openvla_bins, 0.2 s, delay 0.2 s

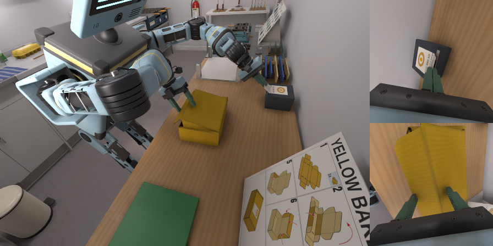R 3 -73 732, 53 73 43, 78 -23 -58, 73. L 380 -189 806, 74 64 22, -57 42 70, 0. Base. Camera 533, -9 -74 -67

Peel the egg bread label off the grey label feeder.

128 134 134 129 128 128 168 127 114 115 128 128 128 0 128 128 128
